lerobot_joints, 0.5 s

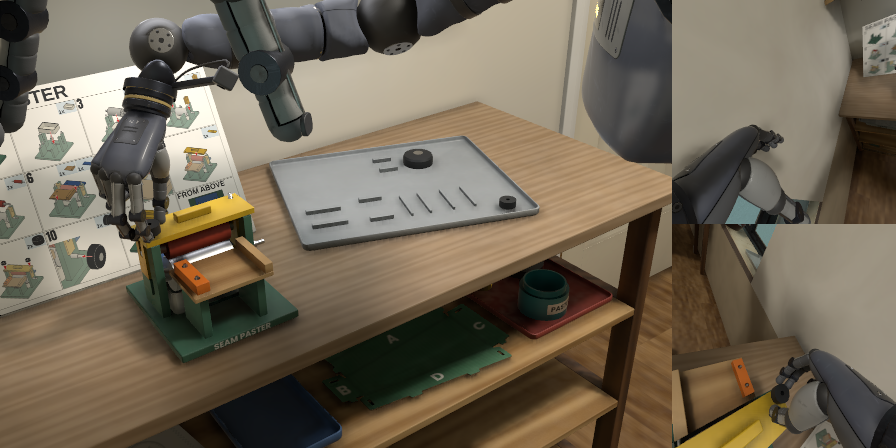R joints 57 19 -52 57 80 -69 -55, 637 -88 153, 0 -1 -100, 23 97 -1, 29, tips 15 24 125, 24 68 125, 6 69 126, -10 41 63, -22 40 57. L joints 10 83 36 112 87 -101 18, 397 463 515, 0 0 -100, -100 0 0, 96, tips 15 12 123, 21 -106 124, 4 -106 125, -13 -107 122, -28 -104 102. Torso joints 811. Base. Camera 282 738 619, 12 -87 -48, -99 -12 -4
{"right_j1.pos": 57.4, "right_j2.pos": 19.0, "right_j3.pos": -52.5, "right_j4.pos": 56.8, "right_j5.pos": 80.2, "right_j6.pos": -69.3, "right_j7.pos": -55.2, "right_grip.pos": 31, "right_thumb_x.pos": 15.2, "right_thumb_y.pos": 24.3, "right_thumb_z.pos": 124.8, "right_index_x.pos": 24.2, "right_index_y.pos": 68.3, "right_index_z.pos": 125.5, "right_middle_x.pos": 5.9, "right_middle_y.pos": 69.1, "right_middle_z.pos": 125.7, "right_ring_x.pos": -10.0, "right_ring_y.pos": 41.0, "right_ring_z.pos": 63.0, "right_little_x.pos": -21.9, "right_little_y.pos": 39.6, "right_little_z.pos": 56.8, "left_j1.pos": 10.2, "left_j2.pos": 82.8, "left_j3.pos": 36.3, "left_j4.pos": 112.1, "left_j5.pos": 87.5, "left_j6.pos": -100.9, "left_j7.pos": 18.0, "left_grip.pos": 100, "left_thumb_x.pos": 15.0, "left_thumb_y.pos": 12.0, "left_thumb_z.pos": 123.1, "left_index_x.pos": 21.1, "left_index_y.pos": -105.7, "left_index_z.pos": 124.2, "left_middle_x.pos": 4.0, "left_middle_y.pos": -106.2, "left_middle_z.pos": 125.3, "left_ring_x.pos": -12.6, "left_ring_y.pos": -106.9, "left_ring_z.pos": 121.5, "left_little_x.pos": -28.2, "left_little_y.pos": -104.4, "left_little_z.pos": 102.2, "t1.pos": 811.0, "forward.pos": 0.0, "left.pos": 0.0, "turn_left.pos": 0.0}

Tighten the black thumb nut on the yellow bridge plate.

{"right_j1.pos": 61.2, "right_j2.pos": 14.4, "right_j3.pos": -52.2, "right_j4.pos": 45.4, "right_j5.pos": 85.4, "right_j6.pos": -77.0, "right_j7.pos": -73.5, "right_grip.pos": 31, "right_thumb_x.pos": 15.1, "right_thumb_y.pos": 24.4, "right_thumb_z.pos": 124.8, "right_index_x.pos": 24.2, "right_index_y.pos": 68.0, "right_index_z.pos": 125.5, "right_middle_x.pos": 5.9, "right_middle_y.pos": 69.0, "right_middle_z.pos": 125.6, "right_ring_x.pos": -10.0, "right_ring_y.pos": 40.0, "right_ring_z.pos": 65.8, "right_little_x.pos": -21.0, "right_little_y.pos": 39.6, "right_little_z.pos": 58.4, "left_j1.pos": 10.1, "left_j2.pos": 82.9, "left_j3.pos": 36.2, "left_j4.pos": 111.9, "left_j5.pos": 87.5, "left_j6.pos": -100.8, "left_j7.pos": 17.9, "left_grip.pos": 100, "left_thumb_x.pos": 15.0, "left_thumb_y.pos": 12.0, "left_thumb_z.pos": 123.1, "left_index_x.pos": 21.1, "left_index_y.pos": -105.7, "left_index_z.pos": 124.2, "left_middle_x.pos": 4.0, "left_middle_y.pos": -106.2, "left_middle_z.pos": 125.3, "left_ring_x.pos": -12.6, "left_ring_y.pos": -106.9, "left_ring_z.pos": 121.5, "left_little_x.pos": -28.2, "left_little_y.pos": -104.4, "left_little_z.pos": 102.2, "t1.pos": 811.0, "forward.pos": -0.2, "left.pos": 0.0, "turn_left.pos": 0.0}
